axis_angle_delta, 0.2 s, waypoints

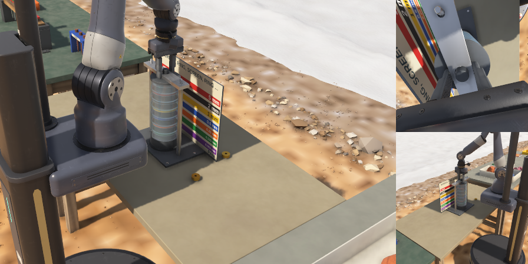R 373 154 293, 0 1 -100, -100 -1 0, 40. Base. Camera -413 -1075 975, 51 67 -53, 81 -58 5

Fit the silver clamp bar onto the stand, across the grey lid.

position: 0.0 0.0 0.0; rotation: -0.43 -0.90 0.06 0.4; gripper: 5.2
base: 0.0 0.0 0.0
